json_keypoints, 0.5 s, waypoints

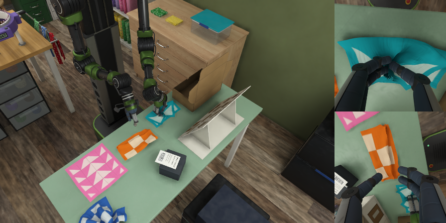R 499 -225 150, 13 -4 -99, -96 26 -14, 32, tips 0 -25 146, 12 24 147, -12 24 147. L 477 1 16, 0 0 -100, 2 100 0, 0, tips 0 6 143, 12 -6 144, -12 -7 145. Base. Camera 1194 -672 1204, -45 46 -77, 70 72 2
{"right": {"points": [483.6, -219.6, 269.1, 523.9, -231.2, 153.7, 474.3, -217.9, 146.7], "thumb": [0.0, -25.0, 145.9], "index": [11.5, 23.9, 146.9], "middle": [-11.5, 24.0, 146.5]}, "left": {"points": [476.8, 1.1, 135.7, 477.0, 11.2, 15.7, 476.7, -8.8, 15.7], "thumb": [0.0, 6.4, 142.5], "index": [11.5, -6.0, 144.3], "middle": [-11.5, -7.3, 144.7]}, "base": [0.0, 0.0, 0.000]}

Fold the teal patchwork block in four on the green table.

{"right": {"points": [483.6, -219.5, 269.1, 523.9, -231.0, 153.8, 474.3, -217.8, 146.7], "thumb": [0.0, -25.1, 145.8], "index": [11.5, 24.1, 146.8], "middle": [-11.5, 24.0, 146.4]}, "left": {"points": [476.5, 1.1, 135.8, 476.8, 21.5, 15.8, 476.2, -19.1, 15.8], "thumb": [0.0, 21.8, 146.9], "index": [11.5, -19.9, 147.4], "middle": [-11.5, -14.5, 146.9]}, "base": [0.0, 0.1, 0.000]}
